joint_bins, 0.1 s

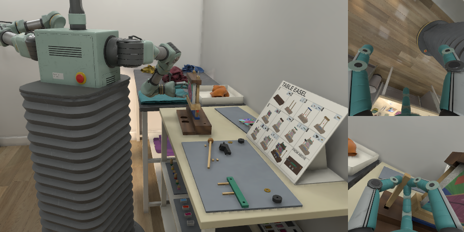R joints 87 7 -142 80 110 -154 -54, 600 -304 156, 44 -90 1, -90 -44 0, 8, tips 0 -17 145, 6 7 142, -6 7 142. L joints 105 76 -84 132 -119 129 -78, 321 352 280, -1 0 -100, 0 -100 0, 142, tips 0 82 146, 72 -41 146, -72 -41 146. Torso joints 393. Base. Camera -999 -752 571, 89 30 -33, 33 -94 2

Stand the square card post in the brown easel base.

127 128 128 127 127 128 128 0 128 128 128 128 128 128 128 128 128 128 128 128 128 128 128 128 255 128 128 128 128 128 128 128 128 128 128 128 128 128
